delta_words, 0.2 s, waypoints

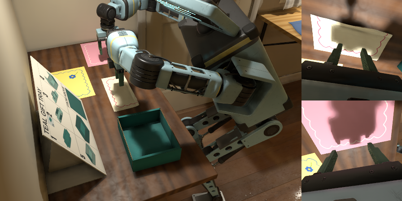R -198 761 1285, 0 100 0, 94 0 34, 81. L -125 755 1024, 0 100 -1, 35 -1 -94, 49. Base. Camera 823, 1 65 76, 100 -2 0

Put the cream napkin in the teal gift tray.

R right 0 tipaway 0 L down 6 away 1 B500500500
